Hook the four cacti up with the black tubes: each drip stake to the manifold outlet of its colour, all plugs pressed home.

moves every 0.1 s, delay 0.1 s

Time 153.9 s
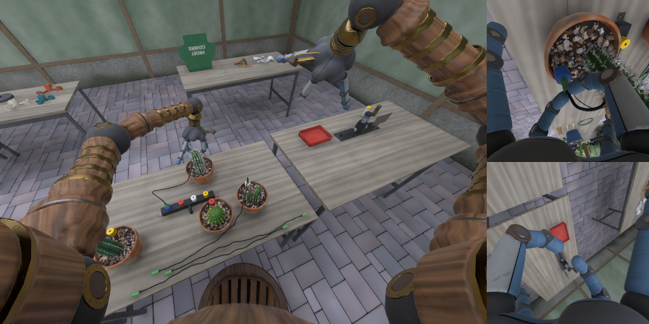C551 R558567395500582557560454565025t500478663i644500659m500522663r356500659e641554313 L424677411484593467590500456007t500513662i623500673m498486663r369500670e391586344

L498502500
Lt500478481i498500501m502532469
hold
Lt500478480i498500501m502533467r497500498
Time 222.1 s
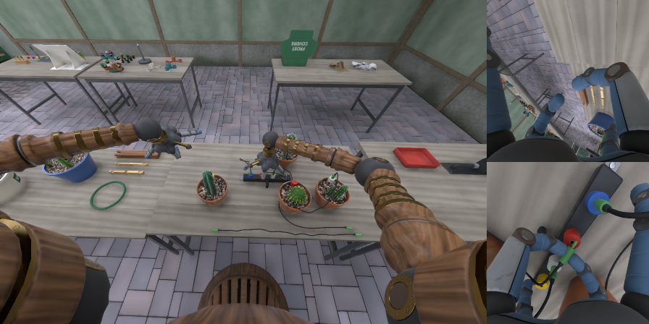C551 R530702393500600499533501594008t500485662i623500674m499513661r376500672e608610327 L409645398489581557545555430025t500522663i644500659m500477663r360500663e337567292

R498485502501521500500i493500503r505500503
R497487503501527500500r507500503e495501502
R498490504500530500500e493502503
R498492504500530500500e492505502
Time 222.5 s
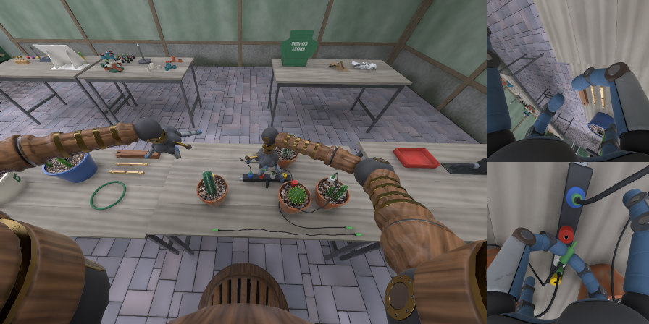C551 R529697395500600500566500575008t500485662i616500676m499513661r383500676e607611327 L409645398489581557545555430025t500522663i644500659m500477663r360500663e337567293

R497495503500530500500e491508501
R497496503500530500500e491507501
R498497502500530500500e491508500
R498498503501530500500
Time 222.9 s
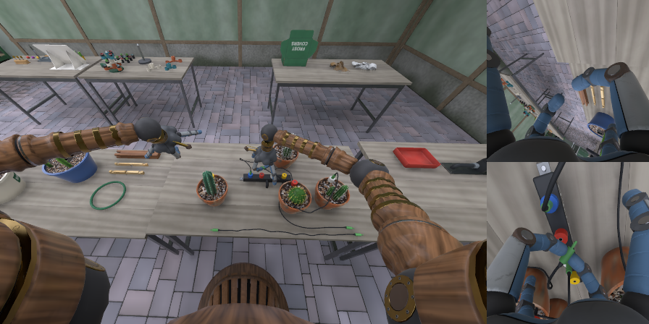C551 R527695396500600500592500538008t500485662i616500676m499513661r384500676e605614327 L409645398489581557545555430025t500522663i644500659m500477663r360500663e337566292

R498500502501528500500
R499501501500525500500e493507500
R500500501500518500500
R500500499500511500500
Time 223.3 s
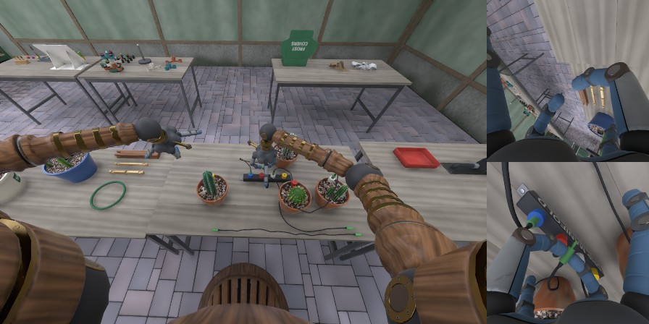C551 R526695398500600500600500502008t500485662i616500676m499513661r384500676e603617326 L409645398489581557545555430025t500522663i644500659m500477663r360500663e337566292

hold
R501499499
R501499500501500500500
R501499499
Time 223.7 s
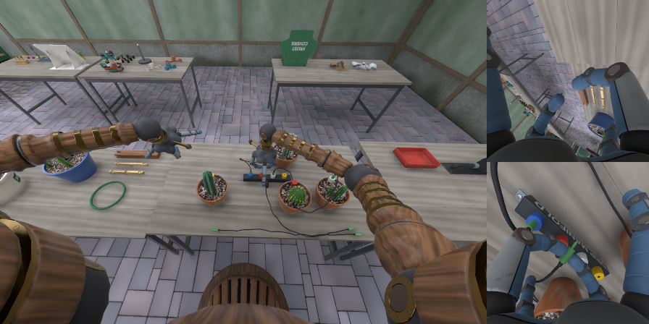C551 R526695398500600500600500497008t500485662i616500676m499513661r384500676e602618326 L409645398489581557545555430025t500522663i644500659m500477663r360500663e337566292

hold
hold
R502507502
R502515504499501500500
